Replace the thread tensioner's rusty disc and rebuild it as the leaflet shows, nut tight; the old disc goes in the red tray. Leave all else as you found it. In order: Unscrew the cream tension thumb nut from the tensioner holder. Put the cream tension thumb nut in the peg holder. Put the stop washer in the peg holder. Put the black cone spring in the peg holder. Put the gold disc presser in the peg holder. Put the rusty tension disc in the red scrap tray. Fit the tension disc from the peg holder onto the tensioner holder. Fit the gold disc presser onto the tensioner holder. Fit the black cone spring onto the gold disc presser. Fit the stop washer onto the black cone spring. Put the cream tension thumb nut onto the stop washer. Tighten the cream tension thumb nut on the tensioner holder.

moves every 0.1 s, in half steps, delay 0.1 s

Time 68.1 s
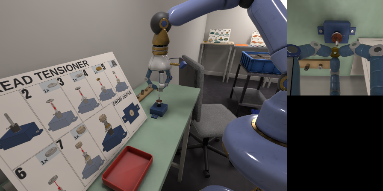C526 R520562391500600500416500445015t500484632i514508632m487507632e597477398

R481500577e489528524
R478508591e483536528
R475516597e478542529
R475520597e473546527
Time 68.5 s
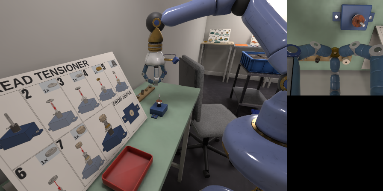C526 R515562410501600499416500445015t500484632i514508632m487507632e593486405

R475526597e470550527
R476532595
R477540586
R480544572
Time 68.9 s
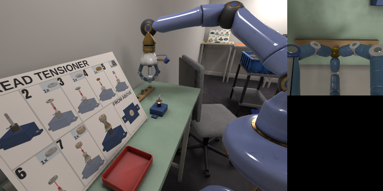C526 R511567429501600499416500445015t500484632i514508632m487507632e588495409

R487538546
R494528523
R498518508
R499510503
